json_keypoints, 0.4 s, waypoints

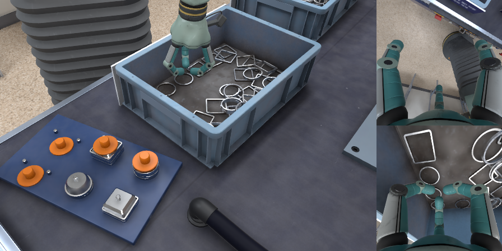R 250 -468 59, -9 0 -100, -9 -100 1, 19, tips 0 -18 133, 15 8 133, -15 8 132. L 481 108 377, 0 0 -100, 0 -100 0, 142, tips 0 82 147, 71 -41 147, -71 -41 147. Base. Camera 117 -1097 546, 15 67 -73, 98 -21 0
{"right": {"points": [260.5, -468.4, 178.8, 251.4, -448.8, 59.2, 248.0, -487.6, 59.4], "thumb": [0.0, -17.9, 132.6], "index": [14.8, 8.5, 132.7], "middle": [-15.0, 8.5, 132.5]}, "left": {"points": [481.4, 107.6, 497.5, 481.2, 26.7, 377.4, 481.0, 188.8, 377.6], "thumb": [0.0, 82.0, 146.6], "index": [71.1, -41.1, 146.5], "middle": [-71.1, -41.1, 146.5]}, "base": [0.0, 0.0, 0.000]}

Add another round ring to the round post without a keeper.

{"right": {"points": [256.0, -468.5, 131.9, 246.9, -448.9, 12.2, 243.3, -487.8, 12.5], "thumb": [0.0, -18.0, 132.7], "index": [15.2, 8.6, 132.8], "middle": [-15.3, 8.7, 132.7]}, "left": {"points": [481.6, 107.5, 497.4, 481.4, 26.6, 377.3, 481.2, 188.7, 377.5]}}
